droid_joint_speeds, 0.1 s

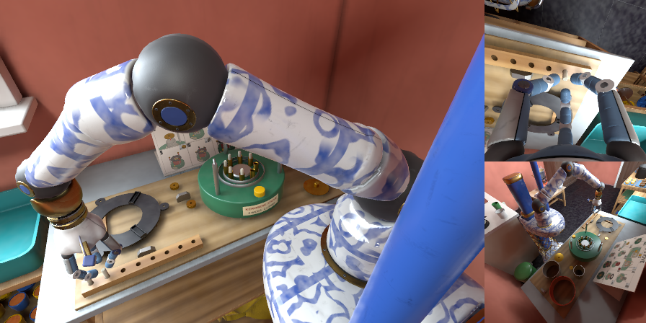R joints -74 52 -23 79 23 53 -27, 340 479 859, 0 0 -100, 32 95 0, 21, tips 0 -18 146, 16 9 147, -16 9 146. Torso joints 540. Base. Camera -107 336 1366, 73 -36 -58, -46 -89 -3

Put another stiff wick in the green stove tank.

[0.01, 0.06, 0.02, -0.02, 0.01, -0.05, 0.00, 0.85, 0.000, 0.000, 0.000, 0.000, 0.000, 0.000, 0.000, 0.000, 0.000, 0.000, 0.000, 0.000, 0.00]
